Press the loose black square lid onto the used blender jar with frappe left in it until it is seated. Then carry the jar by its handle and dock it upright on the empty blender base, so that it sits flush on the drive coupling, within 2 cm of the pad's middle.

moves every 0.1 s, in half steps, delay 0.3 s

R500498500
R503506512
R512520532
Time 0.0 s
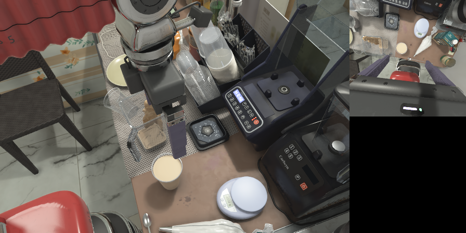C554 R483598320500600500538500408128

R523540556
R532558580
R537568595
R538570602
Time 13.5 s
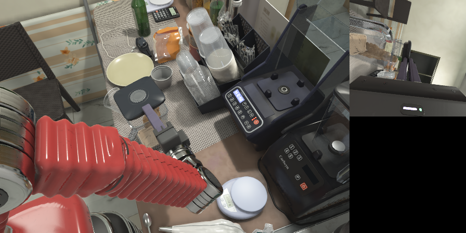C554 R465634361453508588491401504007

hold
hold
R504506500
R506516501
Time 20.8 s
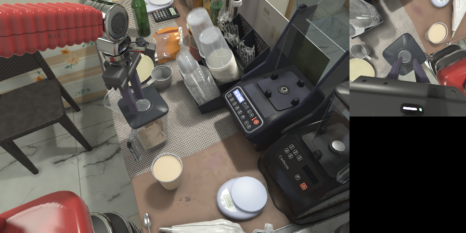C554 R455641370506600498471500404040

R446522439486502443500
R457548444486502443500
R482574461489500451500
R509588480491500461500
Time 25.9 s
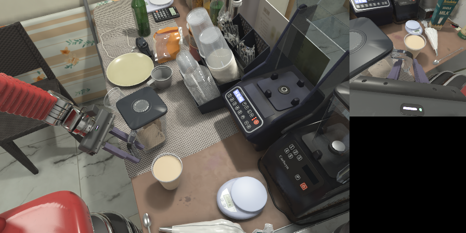C554 R455671342571568482471504404040

hold
hold
R503498508500494500500
R505498513500490500460
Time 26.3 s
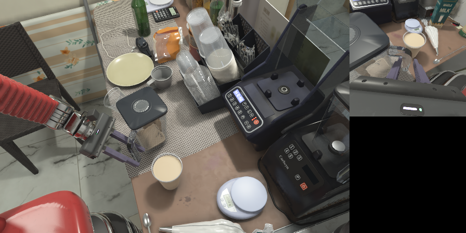C554 R455673341571568482471505404040

R504498511
hold
hold
hold
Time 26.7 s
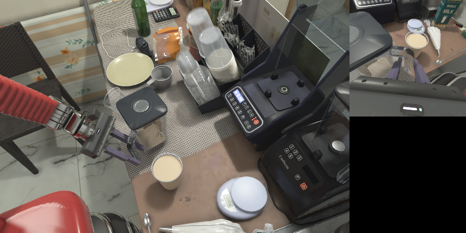C554 R456673343572568485475505403040

hold
hold
hold
R499494502
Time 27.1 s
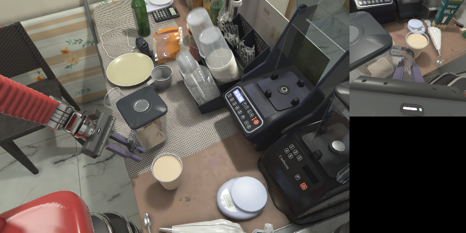C554 R456673343572568485475505403020

R499480502
R500466500
R501458503
R500456504
R499470502505500498500
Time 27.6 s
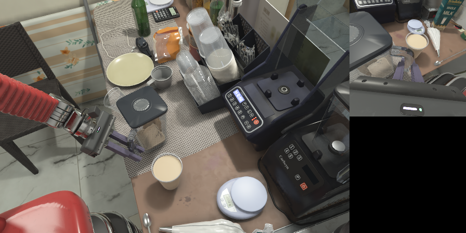C554 R456671343571568483476502403020

hold
hold
hold
R498474504508500497500
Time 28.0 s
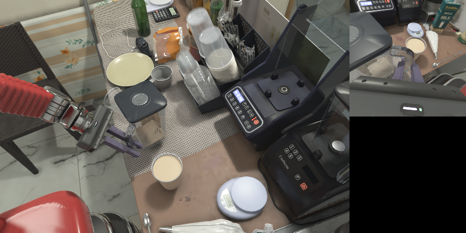C554 R456666343571569483476502403020

R498452504
R499426502510500498500
R500408500
R499392502508502497500
